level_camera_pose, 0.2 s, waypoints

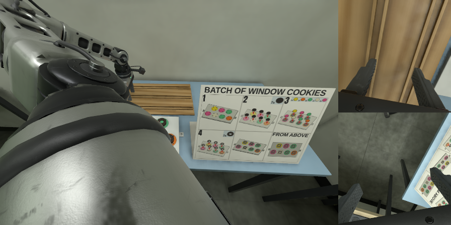R 305 100 -61, 0 100 0, -54 0 84, 110. L -210 436 498, 0 100 0, -2 0 -100, 58. Base. Head 57 50. Camera 501, 0 77 64, 100 0 0
R576525235500600500446500584110 L447609374500600500498500400058 B500500500 E500500

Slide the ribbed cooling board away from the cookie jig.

L447611383500600500498500400058
